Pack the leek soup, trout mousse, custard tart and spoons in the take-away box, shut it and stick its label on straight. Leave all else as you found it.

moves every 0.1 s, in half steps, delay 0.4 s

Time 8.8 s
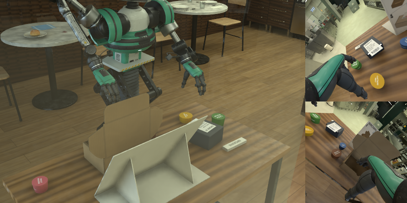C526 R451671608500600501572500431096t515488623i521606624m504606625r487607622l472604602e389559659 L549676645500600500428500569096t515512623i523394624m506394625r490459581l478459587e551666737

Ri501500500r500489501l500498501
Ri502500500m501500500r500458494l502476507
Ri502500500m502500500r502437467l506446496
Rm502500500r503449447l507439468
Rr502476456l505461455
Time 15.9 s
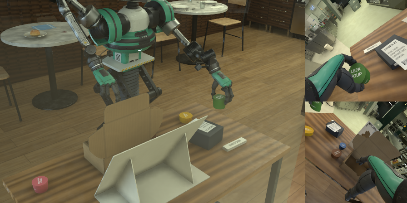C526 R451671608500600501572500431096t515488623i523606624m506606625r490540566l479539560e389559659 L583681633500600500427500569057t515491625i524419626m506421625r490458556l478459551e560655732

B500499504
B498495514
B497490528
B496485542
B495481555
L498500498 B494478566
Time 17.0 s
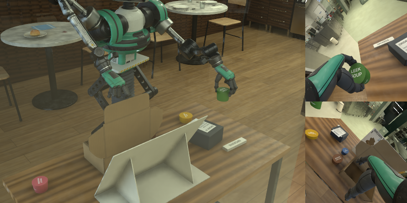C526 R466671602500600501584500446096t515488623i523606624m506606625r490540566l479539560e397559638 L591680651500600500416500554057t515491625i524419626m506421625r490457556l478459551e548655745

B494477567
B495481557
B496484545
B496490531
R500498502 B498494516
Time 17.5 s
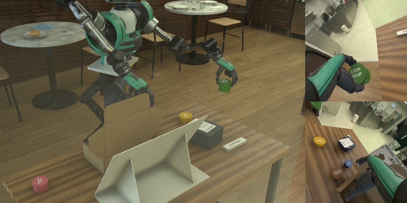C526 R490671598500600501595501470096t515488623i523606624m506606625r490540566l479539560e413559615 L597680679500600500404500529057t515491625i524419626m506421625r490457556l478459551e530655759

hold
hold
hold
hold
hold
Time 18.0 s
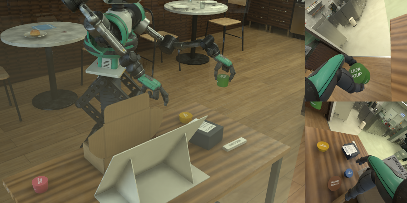C526 R500671598500600501598500482096t515488623i523606624m506606625r490540566l479539560e421559608 L597680691500600500402500518057t515491625i524419626m506421625r490457556l478459551e523655762

R521502498502504498500t500501501i500498501m500499500
R548506495502510498500t500503501i500496501m500497500
R587514491505520497500t500503501i500496501m500498500l500500499
R619518487505526495500t500512503i500491501m500493500r500501498l500500498
R636520484507530495500t500506501i501496500m500496500r500501500l500500499
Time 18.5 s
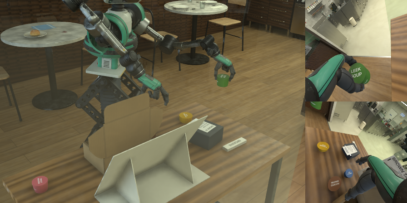C526 R500671599500600501598500481096t515488623i523606624m506606625r490540566l479539560e421560607 L597680691500600500402500518057t515491625i524419626m506421625r490457556l478459551e523655762

R633520486505530495500t500504500i501496500m500495500l500500501
R604514490505524495500t500500499i500497500m500495500r500500501l500500501
R571508494503518495500t500502499i500497500e530590463
R554504495501512494500t500502500i500499500m500499500
R549504498501512496500t500512501i500495500m500495500r500500498l501500498e522580480
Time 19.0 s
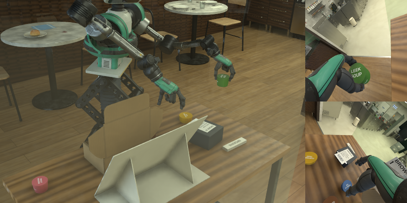C526 R526675596502600506593500463086t515497625i524596626m506600625r490541565l479539559e436580588 L597680691500600500402500518057t515491625i524419626m506421625r490457556l478459551e523655762

R548506493501512496500t500503500i500499500m500498500r500499500l501500500e531552488
R560510487503516496500t500510500i500496500m500494500r500500498l500500499e572478506
R584514490505518497500t500499499i500499500m500497500r500500501l500500501e617434526
R605518497505520495500t500507500i500496500m500495500r500500499l500500499e637444538
R620520493507524493500t499500500i500498500r500500501l500500501
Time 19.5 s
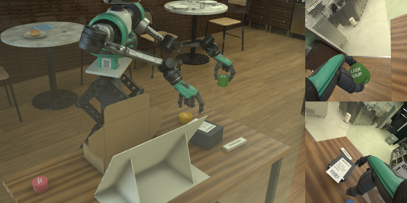C526 R544678594506599508586499450074t515504625i524592626m506594625r490540565l479539559e443600582 L597680691500600500402500518057t515491625i524419626m506421625r490457556l478459551e523655762

R629522487507528493500t500503500i500497500m500495500
R634526482507530493500t500502500i500497500m500495500
R634526482507530493500i500497500m500495500
R607520487505526495500t500503500i500497500m500496500
R573512492503518495500i500496500e569526555
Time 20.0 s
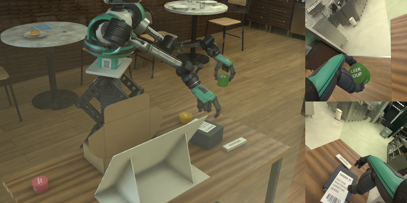C526 R567682591510599511576499435065t515509625i524588626m506588625r490540565l478539559e475590591 L597680691500600500402500518057t515491625i524419626m506421625r490457556l478459551e523655762

R538502493e543506539
R517496495t500504500m500497500l501500499e520494524
Rt500500499m501500500l501500500e504494509
Rt500499500
Rt500498500m500501500
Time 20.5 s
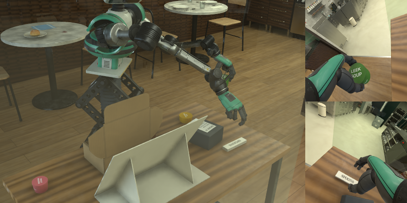C526 R593688587516598513560501420056t515512625i524583626m506582625r490540566l478539560e497598605 L597680691500600500402500518057t515491625i524419626m506421625r490457556l478459551e523655762

R500498500
hold
hold
R498498502500502500500
hold
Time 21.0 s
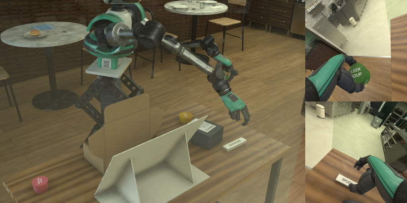C526 R595688586517598513560500420055t515512625i524582626m506581625r490540566l479539559e498597606 L597680691500600500402500518057t515491625i524419626m506421625r490457556l478459551e523655762

hold
R500498500
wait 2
R486484499498492500500e482492480
R470468496494484501500e456480463
R447440491490472500500
R426424491487464502500
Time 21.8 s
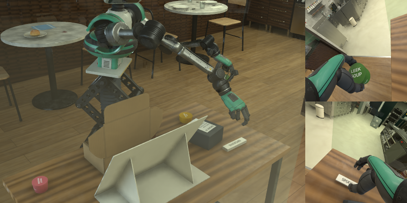C526 R594688586517598513559500420055t515512625i524582626m506581625r490540566l479539559e498597606 L597680691500600500402500518057t515491625i524419626m506421625r490457556l478459551e523655762

R416410491487458504500
R414410493487456504500
R414410493487456504500
R414412491487456504500
R414412491487456505500
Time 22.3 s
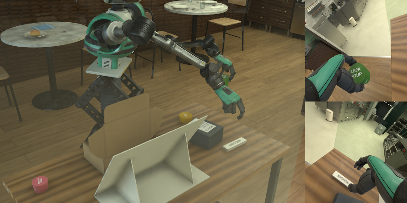C526 R583675585514599508575495434055t515512625i524582626m506581625r490540566l479539559e480587594 L597680691500600500402500518057t515491625i524419626m506421625r490457556l478459551e523655762

R416416491487458505500
R434432495491466504500
R453456499493476503500
R478478500497486504500
hold
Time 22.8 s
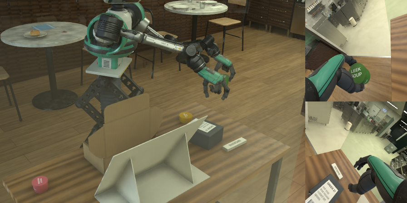C526 R562653583510599501594491467055t515512625i524582626m506581625r490540566l479539559e448590584 L597680691500600500402500518057t515491625i524419626m506421625r490457556l478459551e523655762

R498498500
hold
hold
hold
R498498498
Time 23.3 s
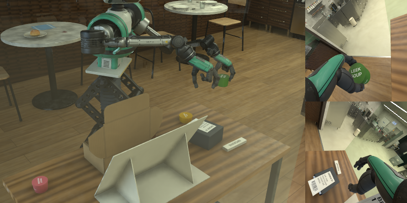C526 R554645583509600499598491483055t515512625i524582626m506581625r490540566l479539559e441598582 L597680691500600500402500518057t515491625i524419626m506421625r490457556l478459551e523655762

R496498491498502500500
R491496484
R486496477496502497500e489556494
R483498472496504497500
R483500474
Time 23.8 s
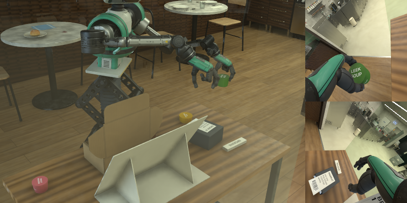C526 R554645583509600499598491482055t515512625i524582626m506581625r490540566l479539559e441598582 L597680691500600500402500518057t515491625i524419626m506421625r490457556l478459551e523655762

R486502477498502500500e505592503
R489504484496502499500e516598509
R495506493498502500500e529600516
R501506504500502502500e540596522
R507504514502500502500e553588529
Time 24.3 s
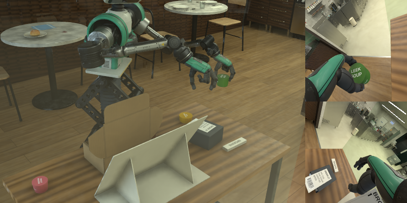C526 R550644577510599497597489480055t515512625i524582626m506581625r490540566l479539559e439618581 L597680691500600500402500518057t515491625i524419626m506421625r490457556l478459551e523655762

R512502521502498502500e558578534
R513500525502498502500e558564534
R513498527502496502500e555550531
R511498525502496502500e545536527
R509496518e533522521
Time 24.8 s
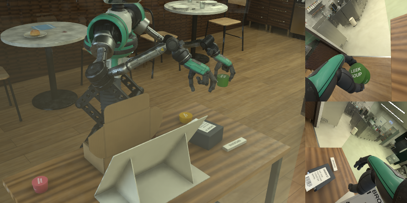C526 R551646577510599497597490480055t515512625i524582626m506581625r490540566l479539559e449641587 L597680691500600500402500518057t515491625i524419626m506421625r490457556l478459551e523655762

R504498509502500500500e518510512
hold
hold
R512512500500506500500
R528530502500514502500
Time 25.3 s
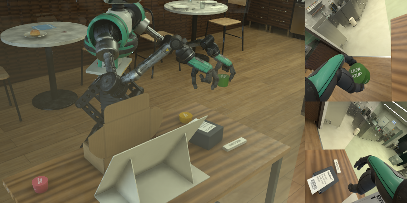C526 R554645583509600498598491482055t515512625i524582626m506581625r490540566l479539559e459650593 L597680691500600500402500518057t515491625i524419626m506421625r490457556l478459551e523655762

R551556502502528502500
R569574502504538503500
R579586504503544505500
R581588502501546504500
R579588502501546504500
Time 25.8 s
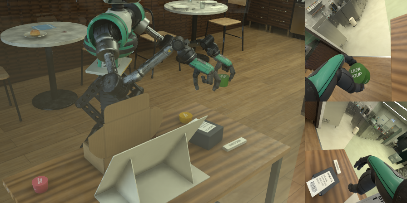C526 R558649583507600498597492475055t515512625i524582626m506581625r490540566l479539559e462651595 L597680691500600500402500518057t515491625i524419626m506421625r490457556l478459551e523655762

R579588502502544502500
R581588502502544502500
R577586503502544502500
R560566504500534502500
R540544502498524502500
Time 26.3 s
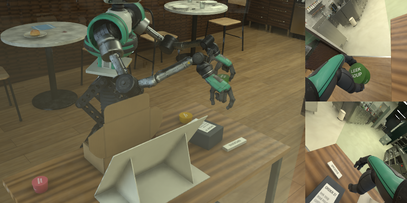C526 R577671584502600499581498441055t515512625i524582626m506581625r490540566l479539559e479654606 L597680691500600500402500518057t515491625i524419626m506421625r490457556l478459551e523655762

R520520500498512500500
R506508499
hold
hold
hold
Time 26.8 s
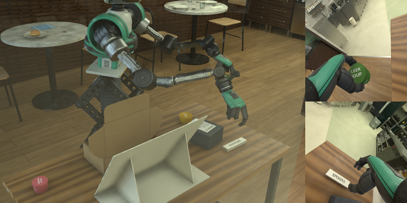C526 R592687584499600500560501420055t515512625i524582626m506581625r490540566l479539559e494650616 L597680691500600500402500518057t515491625i524419626m506421625r490457556l478459551e523655762

R502512502
R501528504
R502552509 Lt500480498i500511499m500509499l500499500
R504568511
R504576511500498500500
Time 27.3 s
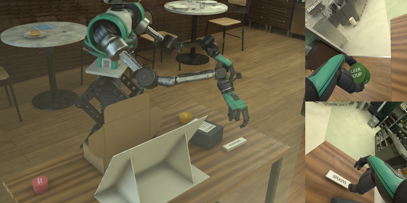C526 R593688584500600500560500420055t515512625i524582626m506581625r490540566l479539559e494651617 L597680691500600500402500518057t515491625i524419626m506421625r490457556l478459551e523655762

R502572509
R501564504
R501554504
R500540502
R500526500 Lt502480498i499511498m499510498
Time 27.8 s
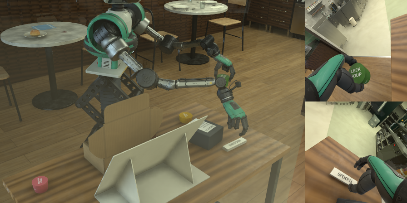C526 R594703586499600500561500420055t515512625i524582626m506581625r490540566l479539559e494653620 L597680691500600500402500518057t514491625i525419626m506420626r490457556l478458551e523655762

R498512500
R500502500
R498500500
hold
Rt500501500
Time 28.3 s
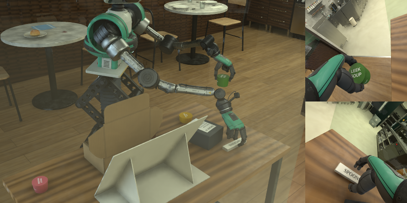C526 R594714587500600500561500421055t515512625i524582626m506581625r490540566l479539559e496654623 L597680691500600500402500518056t514491625i525419626m506420626r490457556l478458551e523655762

R500504500i500499500
R500508500i500498500m500499500 Lt503480498m500509498
R500510500t500504500m500498500
R500510500t500501500
R498512500t500504500i500498500m500498500
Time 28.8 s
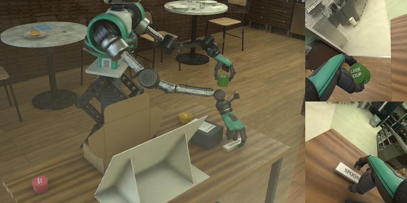C526 R594715587500600500561500421054t515512625i524582626m506581625r490540566l479539559e496654623 L597680691500600500402500518056t514491625i525419625m505421626r490457556l478458551e523655762

R498512500t500501500i500499500m500499500
R500512502t499500500
R500498500i500499500
R498498502
R500500500t501500500
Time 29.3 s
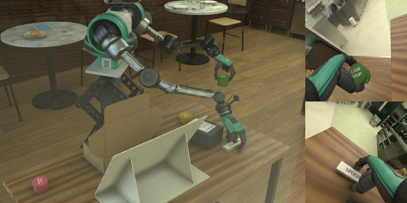C526 R594718586500600500561500421048t515516625i524579626m506579625r490540566l479539559e496653624 L597680691500600500402500518056t516491625i525419625m506421626r490457556l478458551e523655762

hold
hold
hold
R500498502t500501500i500498500m500499500
R500496502502500498500t500505500i500494500m500495500
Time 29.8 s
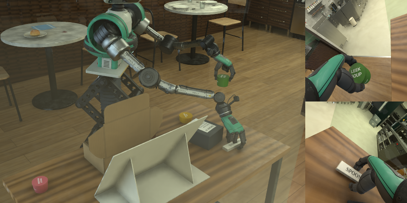C526 R594718587500600500561500421048t515515624i523578626m506579625r490540566l479539559e496653624 L597680691500600500402500518056t516491625i525419625m506421626r490457556l478458551e523655762

Lt500480498i498511499
Rt500505500i500494500m500495500
Rt500504500i500494500m500495500
Rt500504500i500494500m500495500
Rt500504500i500494500m500495500
Rt500505500i500493500m500495500
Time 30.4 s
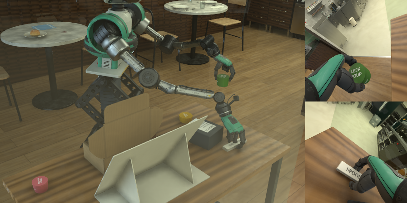C526 R594718587500600501561500421038t515520625i523572626m506574625r490540566l479539559e496654624 L597680691500600500402500518057t515491625i524419625m506421626r490457556l478458551e523655762

Rt500500499i500499500m500495500
Ri500499499m500495500
R500500500t500506499i500494498m500499499
Rt501513498i499492498m500498498r500500498l500500499
Rt501519497i499490498m500495498r500500497l500500497
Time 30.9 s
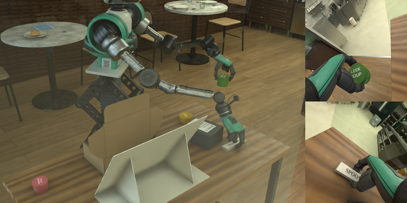C526 R594718587500600501561500421029t515522625i524566626m506567626r490540566l479539559e496654624 L597680691500600500402500518057t515491625i524419625m505421626r490457556l478458551e523655762

Rt502520496i498490498m500493498l501500497
Rt502518496i498489497r500500497
Rm500493497r500500497l501501497
hold
Rr500500497l500500498
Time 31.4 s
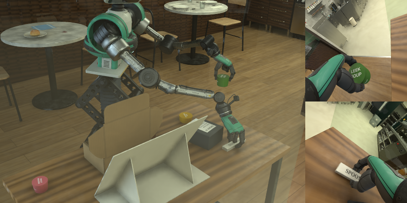C526 R594718587500600501561500421027t514524624i524565626m506566625r490540564l479539558e496654624 L597680691500600500402500518057t515491625i524419625m505421626r490457556l478458551e523655762

R498496500r500501497l500500498 L500494500
R498484500 L500468500
R500466500 L500440500
R500438500t503518496r500501498l500501499 L498424500
R500414500 L498428500e521466498
R500394500 L498452500e518472502
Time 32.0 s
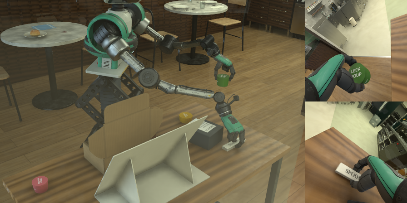C526 R594717587500600501561500421027t514524625i524565626m507566625r490541558l479540553e496654623 L597678691500600500402499518057t515491625i524419625m505421626r490457556l478458551e524655762

R500382500r499501499l500501499
R500368500 Lt499480498
R500358500
R500356500
R500356502
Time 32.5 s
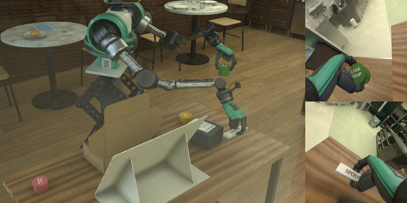C526 R594695587501600501561500420027t515524625i524565626m507566625r490542557l478541552e494653619 L596665691500600500402500518057t515491625i524419625m505421626r490457556l478458551e528649761

R498354502
R498354502
R500356500 Lt502480498
R500362500
R500390502
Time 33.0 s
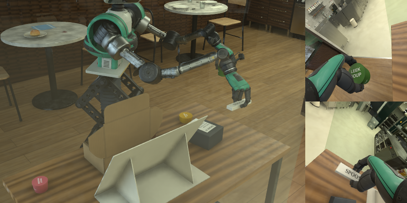C526 R594659587501600500561500421027t515524625i524565626m507566625r490542556l478542551e499642616 L597665691500600500402500518056t514491625i524419625m505421626r490457556l478458551e528649761

R500426502
R500464500
hold
R498498500
hold
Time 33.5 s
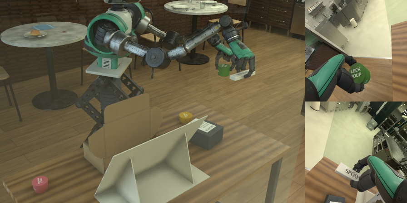C526 R594629587500600500561500421027t515524625i524565626m507566625r490542556l478542551e506625617 L597665691500600500402500518057t514491625i524419625m505421626r490457556l478458551e528649761

hold
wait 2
B499499499
B496495497
B491490493
B486485489
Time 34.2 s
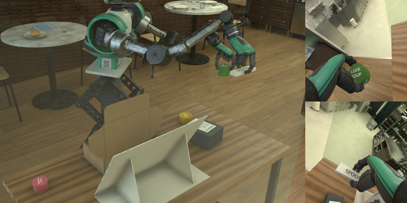C526 R594628587500600500561500421027t515524625i524565626m507566625r490542556l478542551e507624617 L597665691500600500402500518057t514491625i524419625m505421626r490457556l478458551e528649761

B481480485
B477474481
B473470478
B470467475
Rt504518495i499488496m499494498r500501499 B466464473
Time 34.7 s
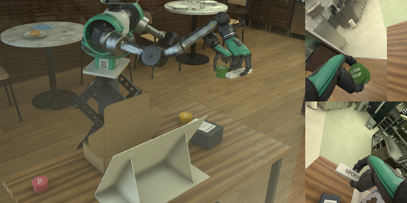C526 R584628578500600500558500419027t515524625i524565626m507566625r490542556l478542551e498624611 L590665682499600500402499521057t514491625i524419625m505421626r490457556l478458551e523649754

B464461471
B462459470
B461458469
B460457468
Lt503480498 B461457469
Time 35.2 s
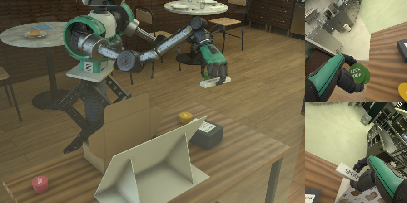C526 R553628553500600500551500414027t516524625i525565626m506565625r490543556l478542551e470624593 L568665656500600500404499529057t514491625i524419625m505421626r490457556l478458551e508649733

B462459470
B464461471
B466463472
B469466475
B472470478
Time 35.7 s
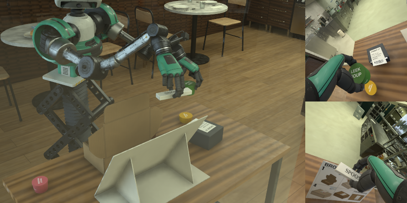C526 R511628525500600500541500409027t516523625i525564626m506565625r490543556l478542551e433624574 L537665626500600501408500540057t516491625i524419625m505421626r490457556l478458551e486649710

Rt502518496m500495499 Lt500480498 B477474481
R504498503 B481478484
B486484488
B490489492
hold
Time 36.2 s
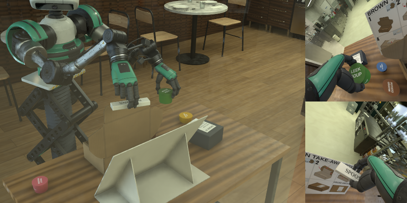C526 R476628507501600500533500406027t516523625i525564626m506565625r490543556l478542551e403624562 L511665605500600501412500547057t516491625i524419625m505421626r490457556l478458551e468649693

hold
hold
hold
hold
hold
